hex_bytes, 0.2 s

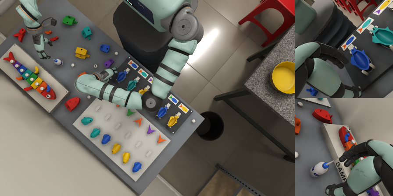R -480 918 316, 1 100 0, -20 0 -98, 48, tips 13 9 105, 20 70 105, 6 70 105. L -182 969 191, 2 100 -1, -66 0 -75, 48, tips 13 -9 105, 20 -70 105, 6 -70 106. Base. Camera 1838, 0 100 9, 100 0 0

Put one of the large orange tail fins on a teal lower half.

7FE80480380080080067780080080080080080080080080080080580280080080065F8008008008008008008008008008C0AD87FB
